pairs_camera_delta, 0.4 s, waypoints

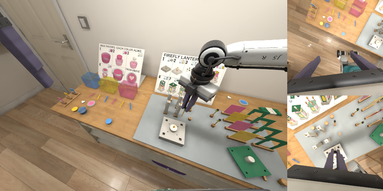R 205 59 463, 3 69 72, 56 59 -59, 11. L -300 -24 217, 0 70 71, 98 -16 16, 128. Base. Camera 542, 0 -70 -72

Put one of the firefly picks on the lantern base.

R: position x=-52 y=+15 z=-10 rotation rx=+0.1 ry=-23.1 rz=-24.6 grip=-4 | L: position x=+0 y=+0 z=+0 | base forward=+0 left=+0 turn_left=+0.0
